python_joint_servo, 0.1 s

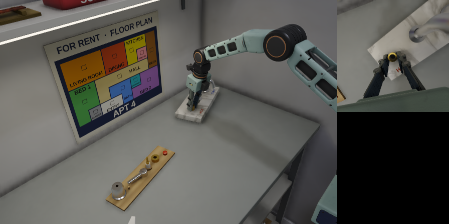R joints 7 56 0 62 1 48 -6, 739 -80 58, 24 -1 -97, -3 -100 1, 26. Torso joints 408. Base. Camera 47 714 757, 61 -55 -57, -70 -71 -6
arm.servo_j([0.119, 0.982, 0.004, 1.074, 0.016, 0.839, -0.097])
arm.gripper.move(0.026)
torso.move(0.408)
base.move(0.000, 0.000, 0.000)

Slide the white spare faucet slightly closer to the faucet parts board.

arm.servo_j([0.154, 0.928, 0.037, 1.167, 0.011, 0.815, -0.190])
arm.gripper.move(0.000)
